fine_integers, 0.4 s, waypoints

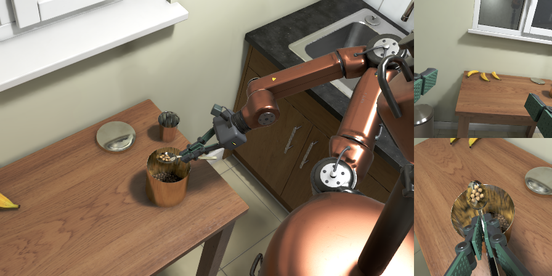R 468 -367 927, 67 27 -69, 41 -91 4, 5. L 539 475 1065, 71 -70 -7, -71 -70 -12, 138. Camera 392 465 2034, 2 -64 -77, -97 -19 13
46759,-36737,92723,-27047,-6005,-11735,505,53894,47512,106478,18174,-8864,17829,13800

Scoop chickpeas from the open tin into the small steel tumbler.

46757,-36734,92722,-27049,-5999,-11728,20,53896,47535,106467,18176,-8865,17828,13800
